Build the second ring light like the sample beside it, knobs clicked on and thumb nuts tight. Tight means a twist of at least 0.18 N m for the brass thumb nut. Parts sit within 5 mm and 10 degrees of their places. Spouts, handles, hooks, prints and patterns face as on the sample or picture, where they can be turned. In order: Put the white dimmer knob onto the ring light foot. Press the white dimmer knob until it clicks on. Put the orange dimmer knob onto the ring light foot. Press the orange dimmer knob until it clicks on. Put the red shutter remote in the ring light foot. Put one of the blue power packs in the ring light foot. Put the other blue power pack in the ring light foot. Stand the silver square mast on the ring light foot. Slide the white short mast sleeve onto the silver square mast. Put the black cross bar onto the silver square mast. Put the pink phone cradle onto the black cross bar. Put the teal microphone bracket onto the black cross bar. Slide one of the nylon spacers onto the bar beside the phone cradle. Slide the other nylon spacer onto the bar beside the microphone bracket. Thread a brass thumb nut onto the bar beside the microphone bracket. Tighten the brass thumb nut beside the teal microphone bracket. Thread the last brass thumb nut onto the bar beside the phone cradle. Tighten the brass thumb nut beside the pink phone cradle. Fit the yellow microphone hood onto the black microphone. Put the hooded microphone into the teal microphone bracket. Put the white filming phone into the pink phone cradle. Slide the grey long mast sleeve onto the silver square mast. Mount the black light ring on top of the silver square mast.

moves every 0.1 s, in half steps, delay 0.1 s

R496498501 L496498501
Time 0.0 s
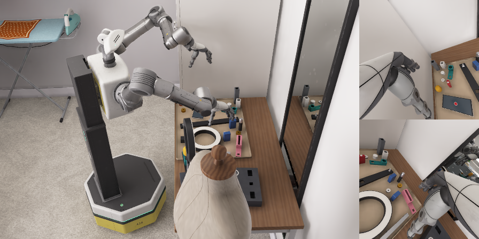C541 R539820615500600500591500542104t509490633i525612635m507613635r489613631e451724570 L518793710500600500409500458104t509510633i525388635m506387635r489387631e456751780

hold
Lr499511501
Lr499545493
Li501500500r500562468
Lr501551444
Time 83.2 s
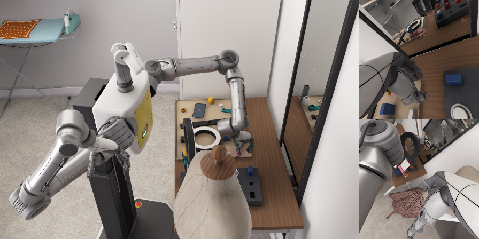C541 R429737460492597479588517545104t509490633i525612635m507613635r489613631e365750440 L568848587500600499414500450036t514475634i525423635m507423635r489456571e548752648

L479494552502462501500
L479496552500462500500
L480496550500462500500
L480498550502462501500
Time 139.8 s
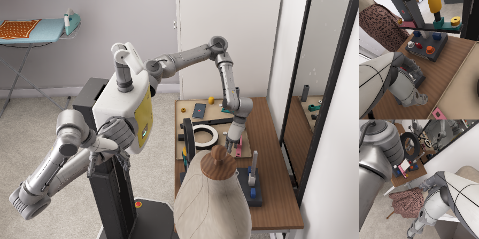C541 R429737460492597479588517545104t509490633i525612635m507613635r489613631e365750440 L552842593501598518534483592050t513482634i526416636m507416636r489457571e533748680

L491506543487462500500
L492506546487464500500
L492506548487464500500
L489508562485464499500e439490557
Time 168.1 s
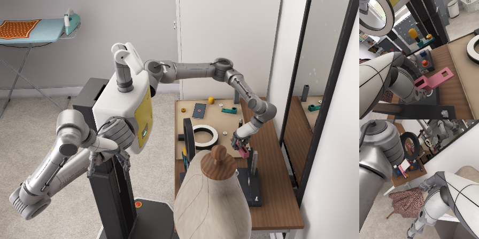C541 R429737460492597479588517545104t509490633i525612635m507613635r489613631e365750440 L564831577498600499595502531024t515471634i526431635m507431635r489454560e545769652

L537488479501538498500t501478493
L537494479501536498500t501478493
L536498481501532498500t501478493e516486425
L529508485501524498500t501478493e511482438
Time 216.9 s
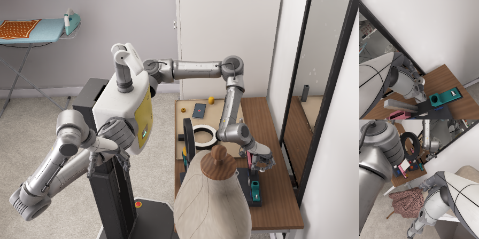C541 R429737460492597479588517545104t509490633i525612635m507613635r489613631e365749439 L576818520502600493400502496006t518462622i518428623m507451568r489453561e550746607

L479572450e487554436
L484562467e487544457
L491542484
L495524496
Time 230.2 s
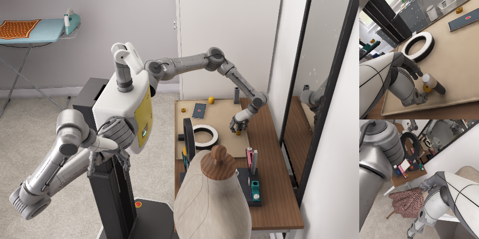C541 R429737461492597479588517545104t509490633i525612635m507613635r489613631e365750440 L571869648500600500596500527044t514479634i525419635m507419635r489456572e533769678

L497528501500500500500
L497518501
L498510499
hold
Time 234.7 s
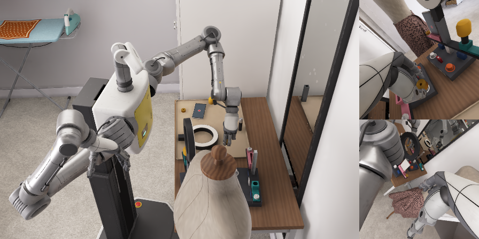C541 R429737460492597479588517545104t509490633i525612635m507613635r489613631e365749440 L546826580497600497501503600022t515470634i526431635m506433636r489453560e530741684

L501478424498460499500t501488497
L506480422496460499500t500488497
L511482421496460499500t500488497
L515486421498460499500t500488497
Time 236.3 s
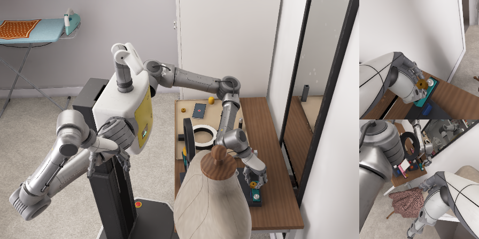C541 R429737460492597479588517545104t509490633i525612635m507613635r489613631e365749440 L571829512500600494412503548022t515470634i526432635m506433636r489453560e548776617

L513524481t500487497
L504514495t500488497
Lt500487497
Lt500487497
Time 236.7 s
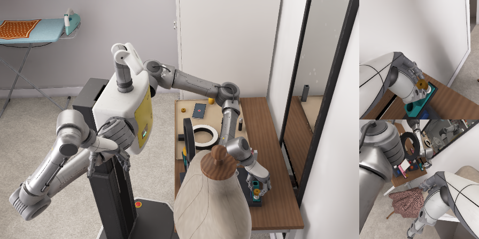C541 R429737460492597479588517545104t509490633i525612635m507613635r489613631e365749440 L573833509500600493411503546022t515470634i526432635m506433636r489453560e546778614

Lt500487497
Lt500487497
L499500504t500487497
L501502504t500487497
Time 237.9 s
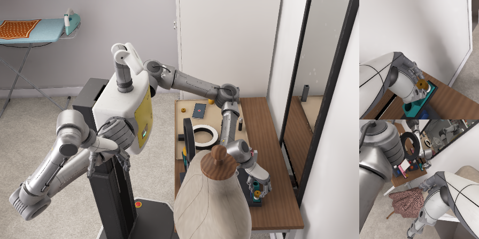C541 R429737460492597479588517545104t509490633i525612635m507613635r489613631e365749440 L574836509501600494411504545022t515470634i526432635m506433636r489453560e546781614

L499506502t500487497
L497506501t500487497m501506498
Lt500487497
Lt500487496i498507498
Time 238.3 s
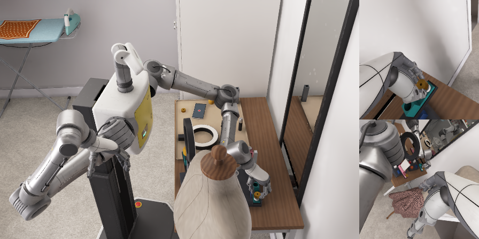C541 R429737460492597479588517545104t509490633i525612635m507613635r489613631e365749440 L574838509501600494411504545022t515470634i526432635m507433636r489453560e545782613

L499498504t500487496
Lt500487497
Lt500487497
Lt500491498i499505499m499504498
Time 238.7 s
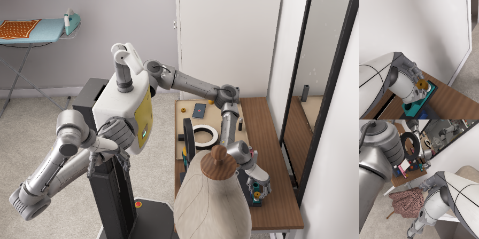C541 R429737460492597479588517545104t509490633i525612635m507613635r489613631e365749440 L574838509501600494411504545022t515470634i525432635m508433636r489453560e545782613

Lt500491498
L499498504t500491498
Lt500491498
Lt500491498
Lt500491498
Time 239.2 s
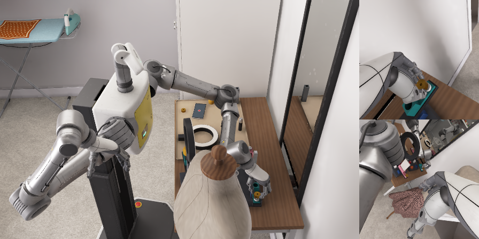C541 R429737460492597479588517545104t509490633i525612635m507613635r489613631e365749440 L574838509501600494411504545022t515471634i525431636m507433635r489453560e545782614

Lt500491498
L497494503t500491498
L497490503t499491498
L499484504t499491498
L499480504t499491498e506484496
L499478504t499491498
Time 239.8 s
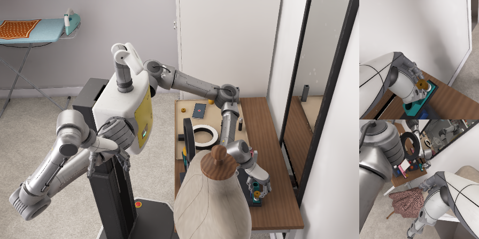C541 R429737460492597479588517545104t509490633i525612635m507613635r489613631e365749440 L574836509501600494411504545022t515471634i525431636m507433635r489453560e546780614

L499482504t499491498
L499488504t499491498
Lt499491498
Lt499491498
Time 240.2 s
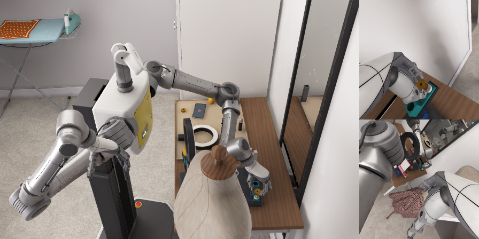C541 R429737460492597479588517545104t509490633i525612635m507613635r489613631e365749440 L574833509501600494411504545022t515471634i525431636m507433635r489453560e547778614

Lt499491498
Lt499491498
Lt499491498
L497500501t499491498
L498502499499500502500t499491498
L498504499t499491498
L499504502499500502500t499491498
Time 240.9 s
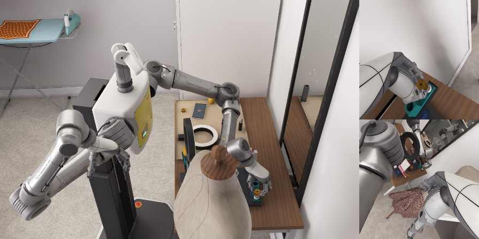C541 R429737460492597479588517545104t509490633i525612635m507613635r489613631e365749440 L574834509500600494411503545022t515471634i525431636m507433635r489453560e546779614

L499506502t499491498
L499506502497500501500t499491498
L500504500t499491498
L501504503t499491498
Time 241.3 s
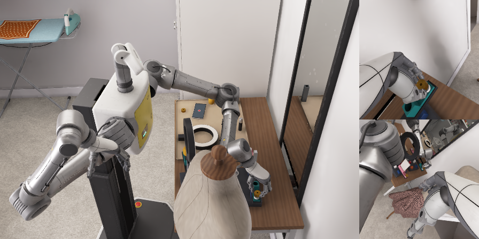C541 R429737460492597479588517545104t509490633i525612635m507613635r489613631e365749440 L574836509499600493411502545022t515471634i525431636m507433635r489453560e546780614

L499506502t499491498
L497506501t499491498
L497506501t499491498
Lt499491498
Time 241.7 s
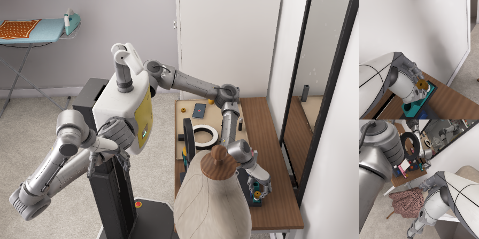C541 R429737460492597479588517545104t509490633i525612635m507613635r489613631e365749440 L574837509499600493411502545022t515471634i525431636m507433635r489453560e546781614

L497500503t499491498
Lt499491498
Lt499491498
Lt499491498
L499496502t499491498
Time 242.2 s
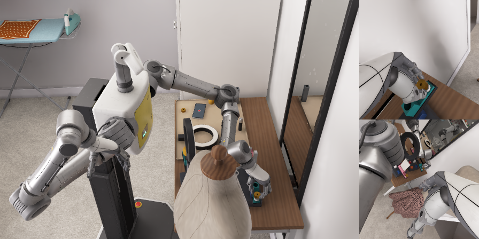C541 R429737460492597479588517545104t509490633i525612635m507613635r489613631e365749440 L574838509499600493411503545022t515471634i525431636m507433635r489453560e546781614

L499492502t499491498m500504499
L499486504t499491498
L499480504t499491498
L499478504t499491497
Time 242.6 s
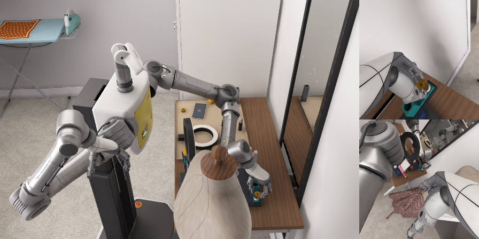C541 R429737460492597479588517545104t509490633i525612635m507613635r489613631e365749440 L574836509499600493411503545022t515471634i525431636m507433636r489453560e546780614

L499482504t499491497
L499488504t498491498
Lt498491498
L497496501t498491498
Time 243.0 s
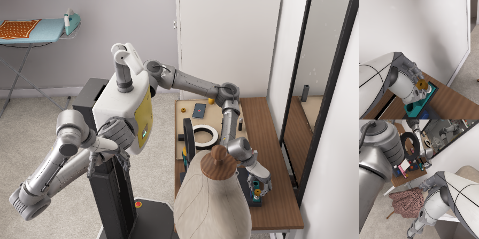C541 R429737460492597479588517545104t509490633i525612635m507613635r489613631e365749440 L574833509499600493411503545022t515471634i525432636m507433636r489453560e546779614

Lt498491498
Lt498491498
Lt498491498
L499498502503500499500t498491498
Lt498491498
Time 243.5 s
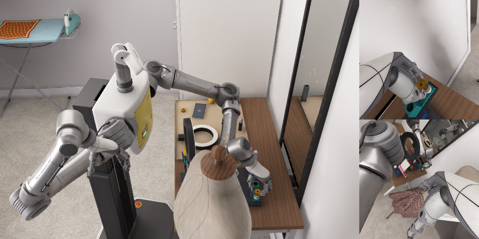C541 R429737460492597479588517545104t509490633i525612635m507613635r489613631e365749440 L574833509499600494411502545022t515471634i525432636m507433636r489453560e546779614

Lt498491498
Lt498491498
Lt498491498
Lt498491498
Lt498491498
L499500502t498491498
L497504501t498491498
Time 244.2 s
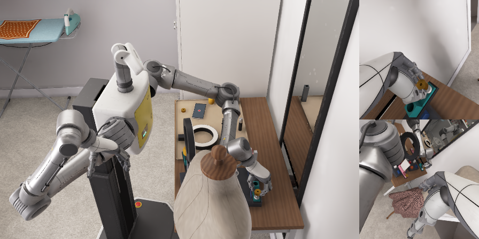C541 R429737460492597479588517545104t509490633i525612635m507613635r489613631e365749440 L574833509500600494411502545022t515471634i525432636m507433636r489453560e546779614

L497504503t498491498
L497504503t498491498
L499506502t498491498e501496498
L499506502t498491498e501496498
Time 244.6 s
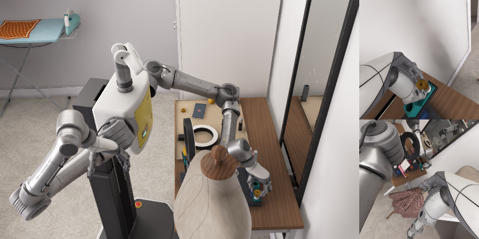C541 R429737460492597479588517545104t509490633i525612635m507613635r489613631e365749440 L574835509500600494411502545022t515471634i525432636m507433636r489453560e546779613

L501504503t498491498
L501504503t498491498
L497506501t498491498
L497506501t498491498
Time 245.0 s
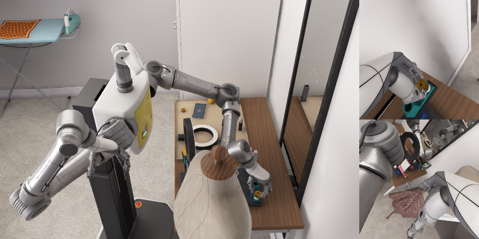C541 R429737460492597479588517545104t509490633i525612635m507613635r489613631e365749440 L574837509500600494411502545022t515471634i525432636m507433636r489453560e546780613

L497506501t498491498
Lt498491498
L497500503t498491498
Lt498491498
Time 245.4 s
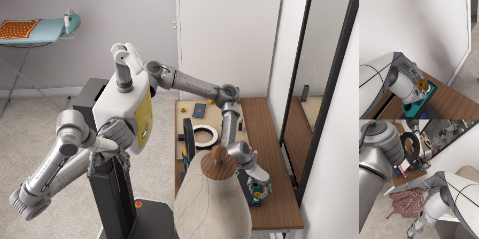C541 R429737460492597479588517545104t509490633i525612635m507613635r489613631e365749440 L574838509500600494411502545022t515471634i525432636m507433636r489453560e546781613

Lt498491498
Lt498491498
L499496502t498491498i500505498
L499492502t498491498
L499484504t498491498
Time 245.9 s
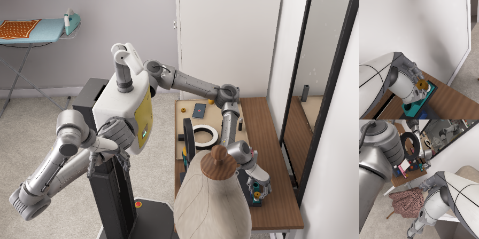C541 R429737460492597479588517545104t509490633i525612635m507613635r489613631e365749440 L574838509500600494411502545022t515471634i526432635m507433636r489453560e546780613

L499478504t498491498i499504499
L499478504t498491498
L499484504t498491498
L499490504t498491498m500504498
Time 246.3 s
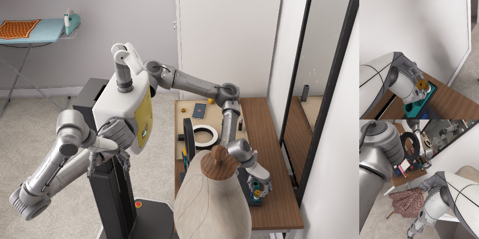C541 R429737460492597479588517545104t509490633i525612635m507613635r489613631e365749440 L574834509500600494411502545022t515471634i526432635m507433636r489453560e546779614

Lt498491498
Lt498491498
Lt498491498
Lt498491498
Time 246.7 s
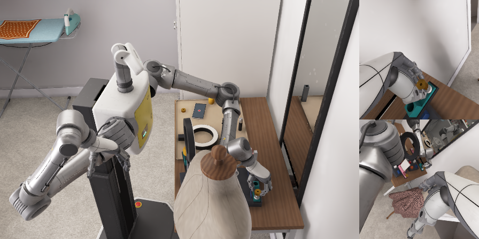C541 R429737460492597479588517545104t509490633i525612635m507613635r489613631e365749440 L574833509500600494411502545022t515471634i526432635m507433635r489453560e547778614

L497496501t498491498
Lt498491498
L497496501501500498500t498491498
Lt498491498
Lt498491498
Lt498491498
Lt498491498
L499500502t498491498
L499502502t498491498
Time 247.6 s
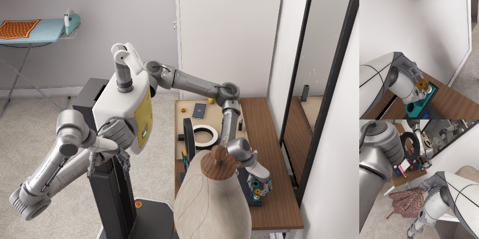C541 R429737460492597479588517545104t509490633i525612635m507613635r489613631e365749440 L574833509500600495411503545022t515471634i526432635m507433635r489453560e547778613

L499504504t498491498
L501504504499500502500t498491498
L501504503t498491498
L501504503t498491498
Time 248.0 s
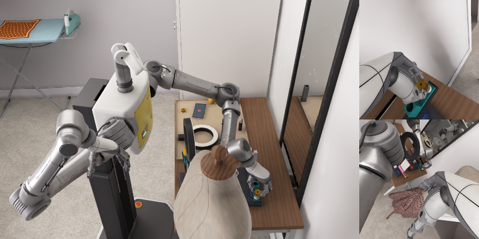C541 R429737460492597479588517545104t509490633i525612635m507613635r489613631e365749440 L574834509500600494411502545022t515471634i526432635m507433635r489453560e546779613

L499506502t498491498
L501506503t498491498
L501506503t498491498
L499506502t498491498
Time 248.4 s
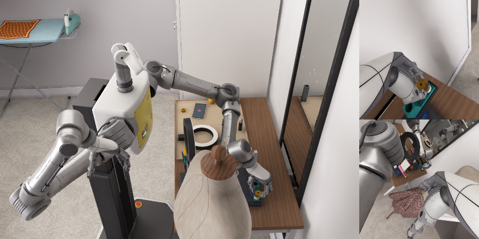C541 R429737460492597479588517545104t509490633i525612635m507613635r489613631e365749440 L575836509499600494411502545022t515471634i526432635m507433635r489453560e546780613

L497506501t498491498
L497506501t498491498
Lt498491498
Lt498491498
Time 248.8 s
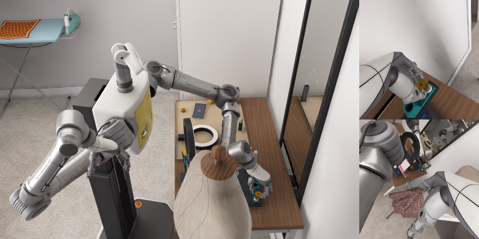C541 R429737460492597479588517545104t509490633i525612635m507613635r489613631e365749440 L575838509499600494411502545022t515471634i526432635m507433635r489453560e546781613

Lt498491498
Lt498491498
L497498501502500501500t498491498
Lt498491498
Lt498491498
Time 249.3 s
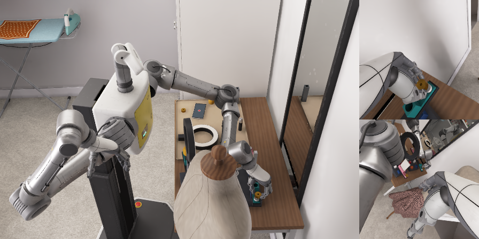C541 R429737460492597479588517545104t509490633i525612635m507613635r489613631e365749440 L574838509499600495411501545022t515471634i526432635m507433635r489453560e546781612

Lt498491498
L499494504t498491498
L499490504t498491498
L499486504t498491498
L499480504t498491498
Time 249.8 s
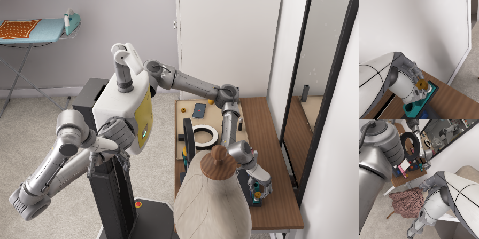C541 R429737460492597479588517545104t509490633i525612635m507613635r489613631e365749440 L575837509499600495411501545022t515471634i526432635m507433635r489453560e546780613

L499478504t498491498
L499482504t498491498
L499490504t498491498e503490499
L499494502t498491498e503490499
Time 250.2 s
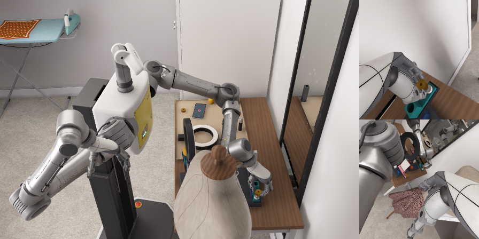C541 R429737460492597479588517545104t509490633i525612635m507613635r489613631e365749440 L575834509499600495411501545022t515471634i526432635m507433635r489453560e547778613

Lt498491498
Lt498491498
Lt498491498
L497498503498500499500t498491498
L492498504t498491498
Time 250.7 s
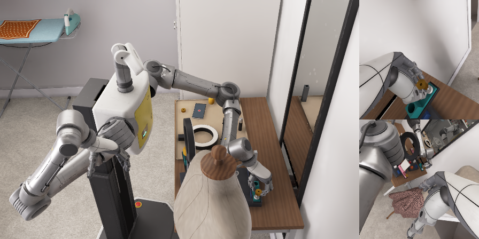C541 R429737460492597479588517545104t509490633i525612635m507613635r489613631e365749440 L575833509499600495411501545022t515471634i526432635m507433635r489453560e547777613

Lt498491498
L495496502t498491498
Lt498491498
Lt498491498
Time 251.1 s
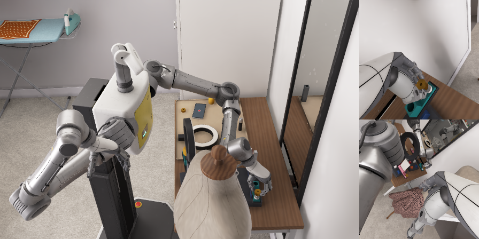C541 R429737460492597479588517545104t509490633i525612635m507613635r489613631e365749440 L574833509499600495411502545022t515471634i526432635m507433635r489453560e547778613

Lt498491498
L497500503t498491498
Lt498491498
L496502501t498491498
L496504501t498491498
L496506501t498491498
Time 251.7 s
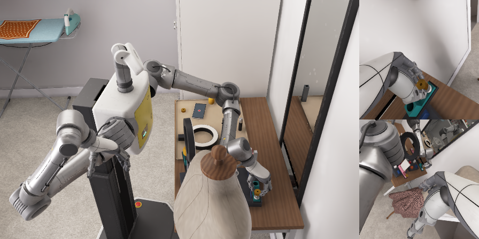C541 R429737460492597479588517545104t509490633i525612635m507613635r489613631e365749440 L573834509499600495411502545022t515471634i526432635m507433635r489453560e546778613

L495504502t498491498
L497504503t498491498
L499504502t498491498
L500506500t498491498
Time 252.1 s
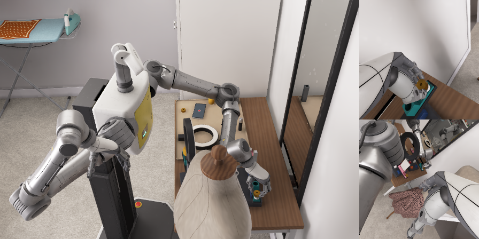C541 R429737460492597479588517545104t509490633i525612635m507613635r489613631e365749440 L573835509499600495411502545022t515471634i526432635m507433635r489453560e546779613

L499506502t498491498
L497506501t498491498
L497506501t498491498
L497504501t498491498
